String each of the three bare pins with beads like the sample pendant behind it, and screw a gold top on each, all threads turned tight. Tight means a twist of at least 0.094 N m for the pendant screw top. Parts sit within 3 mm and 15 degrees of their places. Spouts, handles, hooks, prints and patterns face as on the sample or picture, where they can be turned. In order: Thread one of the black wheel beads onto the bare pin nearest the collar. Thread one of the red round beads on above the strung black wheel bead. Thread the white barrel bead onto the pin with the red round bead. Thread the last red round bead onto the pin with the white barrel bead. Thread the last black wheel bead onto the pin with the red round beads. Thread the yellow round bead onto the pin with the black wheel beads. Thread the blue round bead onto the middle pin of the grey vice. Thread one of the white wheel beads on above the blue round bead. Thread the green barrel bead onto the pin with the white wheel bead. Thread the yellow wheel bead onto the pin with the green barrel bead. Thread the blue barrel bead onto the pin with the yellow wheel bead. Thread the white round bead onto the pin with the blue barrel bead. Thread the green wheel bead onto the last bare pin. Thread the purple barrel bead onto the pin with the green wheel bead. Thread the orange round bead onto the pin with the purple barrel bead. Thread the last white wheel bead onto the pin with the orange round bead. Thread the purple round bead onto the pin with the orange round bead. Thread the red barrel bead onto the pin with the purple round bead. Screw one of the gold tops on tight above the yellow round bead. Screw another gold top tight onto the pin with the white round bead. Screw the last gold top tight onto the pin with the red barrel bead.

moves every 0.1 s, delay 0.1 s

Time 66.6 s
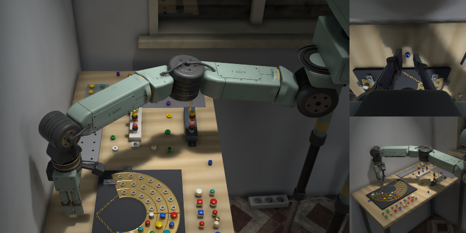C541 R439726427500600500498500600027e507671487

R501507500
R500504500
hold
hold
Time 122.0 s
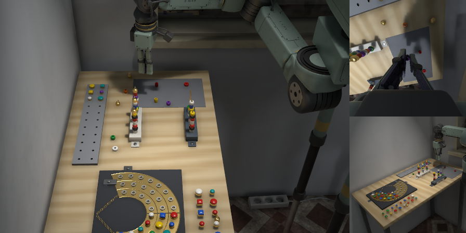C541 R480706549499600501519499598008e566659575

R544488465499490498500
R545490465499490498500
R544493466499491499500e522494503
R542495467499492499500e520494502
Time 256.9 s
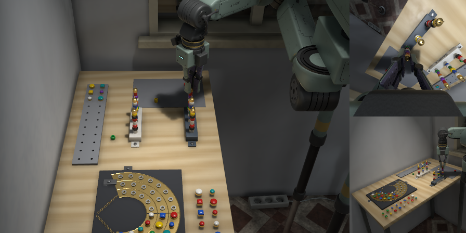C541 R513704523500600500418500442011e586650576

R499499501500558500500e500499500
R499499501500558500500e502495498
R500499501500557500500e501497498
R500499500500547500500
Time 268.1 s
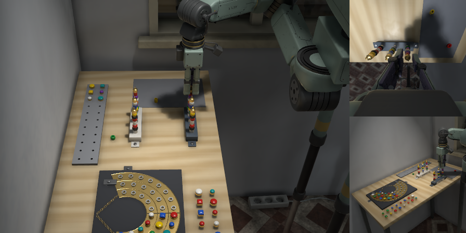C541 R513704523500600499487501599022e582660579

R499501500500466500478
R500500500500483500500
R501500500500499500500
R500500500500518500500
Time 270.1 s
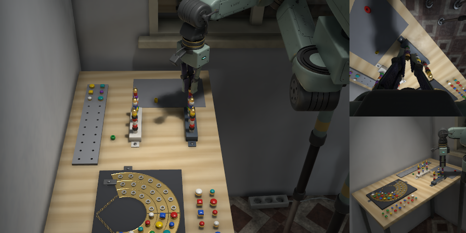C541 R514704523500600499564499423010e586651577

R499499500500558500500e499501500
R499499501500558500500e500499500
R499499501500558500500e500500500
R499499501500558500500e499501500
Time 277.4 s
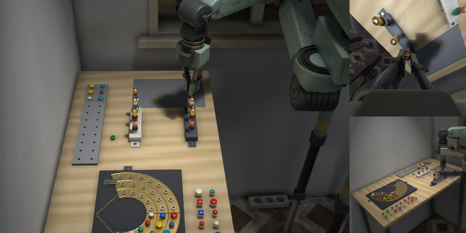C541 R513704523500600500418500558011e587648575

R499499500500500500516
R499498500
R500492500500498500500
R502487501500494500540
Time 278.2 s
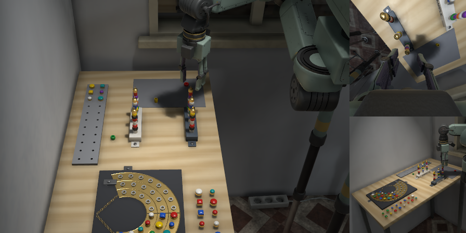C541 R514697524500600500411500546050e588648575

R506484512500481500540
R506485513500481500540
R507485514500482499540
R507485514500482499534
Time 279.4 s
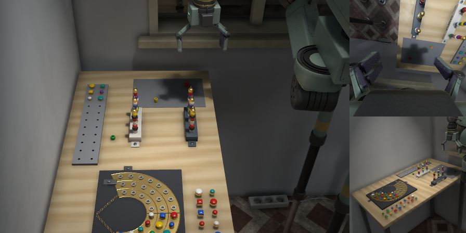C541 R520681538500600500402500482120e595652578

R500500500
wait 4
R500501500
hold
hold
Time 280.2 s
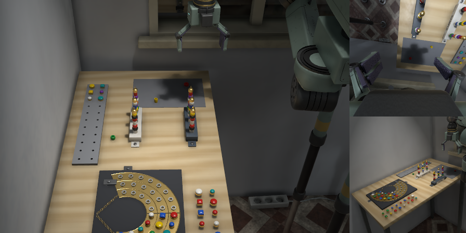C541 R520681538500600500402500482120e595652578

hold
hold
hold
hold
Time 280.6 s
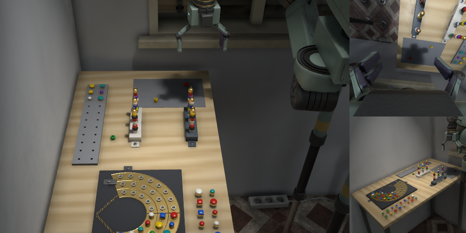C541 R520681538500600500402500482120e595652578

hold
hold
hold
hold
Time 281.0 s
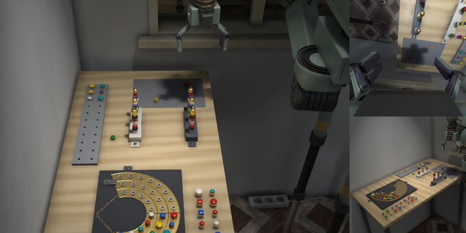C541 R520681538500600500402500482120e595652578

done
